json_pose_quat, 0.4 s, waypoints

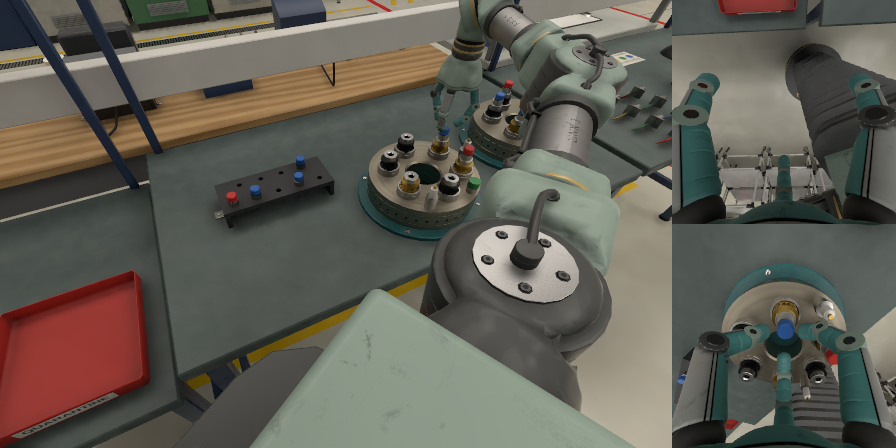R 276 -777 168, 1 0 -100, -90 43 -1, 36, tips 0 -26 146, 23 13 146, -23 13 146. L 355 127 365, 0 0 -100, 0 -100 0, 142, tips 0 82 147, 71 -41 147, -71 -41 147. Base. Head -53 49. Camera 72 -66 583, 40 -53 -75, -80 -60 0
{"right": {"position": [0.276, -0.777, 0.168], "rotation": [0.003, -0.534, 0.845, -0.003], "gripper": 0.036, "thumb": [0.000, -0.026, 0.146], "index": [0.023, 0.013, 0.146], "middle": [-0.023, 0.013, 0.146]}, "left": {"position": [0.355, 0.127, 0.365], "rotation": [0.000, -1.000, -0.001, 0.001], "gripper": 0.142, "thumb": [0.000, 0.082, 0.147], "index": [0.071, -0.041, 0.147], "middle": [-0.071, -0.041, 0.147]}, "base": [0.000, 0.000, 0.000], "head": [-0.925, 0.849]}

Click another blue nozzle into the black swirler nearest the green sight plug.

{"right": {"position": [0.320, -0.719, 0.218], "rotation": [0.003, -0.534, 0.845, -0.002], "gripper": 0.042, "thumb": [0.000, -0.028, 0.146], "index": [0.025, 0.015, 0.146], "middle": [-0.026, 0.015, 0.146]}, "left": {"position": [0.356, 0.126, 0.364]}, "base": [0.000, 0.000, 0.001]}
